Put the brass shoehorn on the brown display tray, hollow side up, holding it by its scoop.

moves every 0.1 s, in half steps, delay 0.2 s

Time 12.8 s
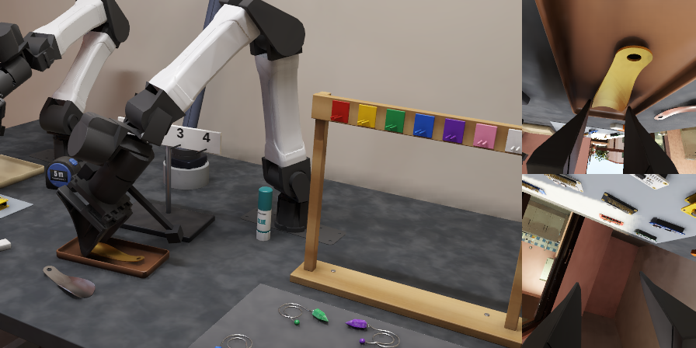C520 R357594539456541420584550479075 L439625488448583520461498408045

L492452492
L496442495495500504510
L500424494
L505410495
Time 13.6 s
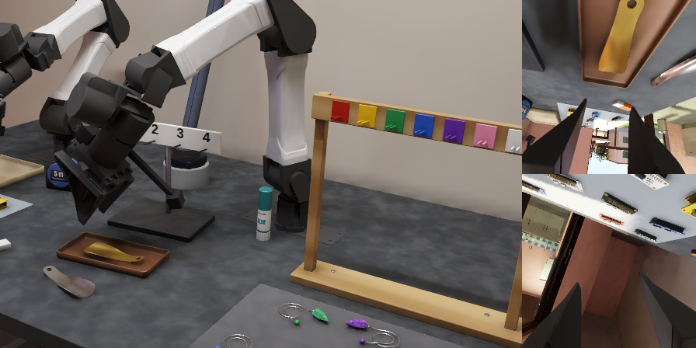C520 R357594539456541420584550479075 L439606487448583519461496408055

L505460495
hold
hold
hold
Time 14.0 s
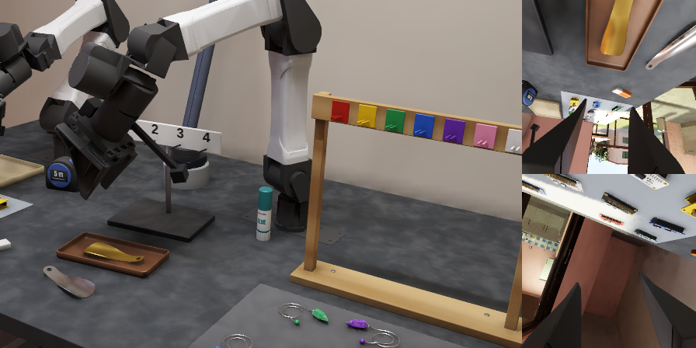C520 R357594539456541420584550479075 L441599486448584518461496408055

hold
hold
hold
hold
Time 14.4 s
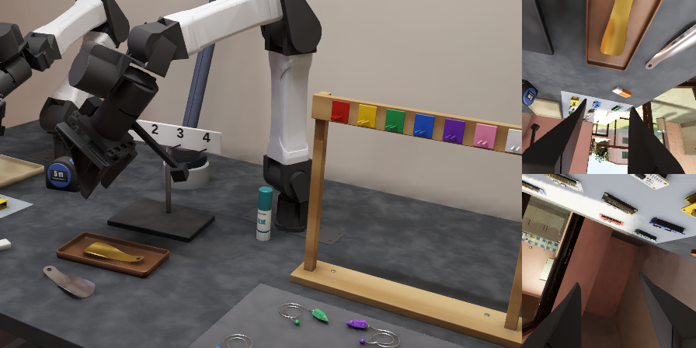C520 R357594539456541420584550479075 L441599486448584518461496408055

hold
hold
hold
hold
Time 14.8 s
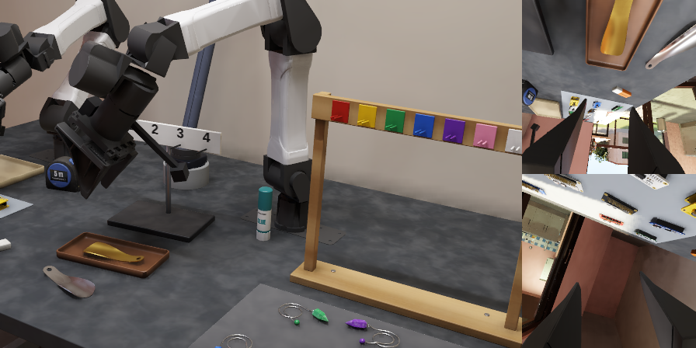C520 R357594539456541420584550479075 L441599486448584518461496408055

done
